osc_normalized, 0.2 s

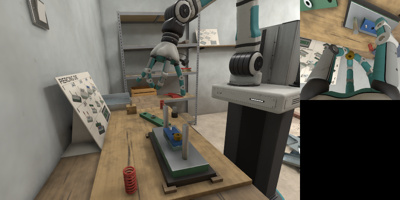R 575 20 1034, 36 0 -93, 70 66 27, 19, tips 0 -17 146, 92 -30 144, 11 14 146, -11 15 145, -97 -31 142. Base. Camera 795 458 1112, -38 -89 -26, -91 41 -6

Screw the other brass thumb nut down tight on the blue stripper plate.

[-0.048, 0.251, -0.153, -0.038, 0.340, 0.178, 0.95, 0.000, 0.000, 0.000, 0.000, 0.000, 0.000, 0.000, 0.000, 0.000, 0.000, 0.000, 0.000, 0.000, 0.000, 0.000, 0.000, 0.000, 0.000]
